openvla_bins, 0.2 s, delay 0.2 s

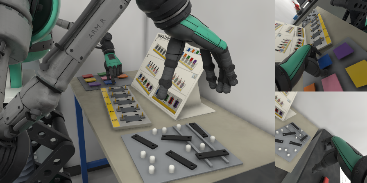R 96 -6 436, 0 94 35, 91 -14 39, 96, tips 15 -12 123, 21 106 124, 4 106 125, -13 107 122, -28 104 102. L -139 -58 1245, 0 94 35, -42 -32 85, 40, tips 15 -9 125, 15 -85 126, 6 -44 74, -10 -40 66, -22 -39 60. Base. Camera 413, 0 -94 -35

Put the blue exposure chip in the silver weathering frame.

128 128 128 128 128 128 255 128 128 128 128 128 128 128 128 128 128 128 128 128 128 128 128 131 129 128 128 128 108 128 128 128 128 128 128 128 128 128 128 128 128 128 128 128 128 128 128
